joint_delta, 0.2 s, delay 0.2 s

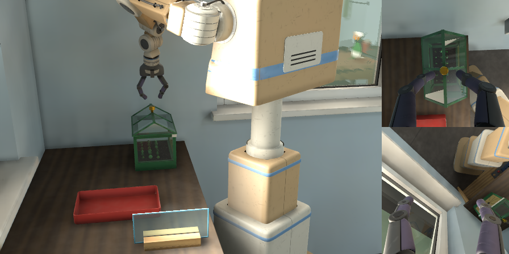R joints -11 135 27 129 -66 39 56, 279 -375 1222, 0 0 -100, -11 99 0, 126, tips 0 -74 146, 0 74 147. L joints 106 5 -130 81 -41 9 -134, 497 92 1022, 24 -17 -96, -56 -83 1, 42, tips 0 30 146, 0 -28 147. Torso joints 638. Base. Camera -847 1102 1490, 70 -63 -34, -67 -74 -1

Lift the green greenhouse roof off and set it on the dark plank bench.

R499500500499500500500500 L459499513471491479473493t500495500i500504500 B500500500
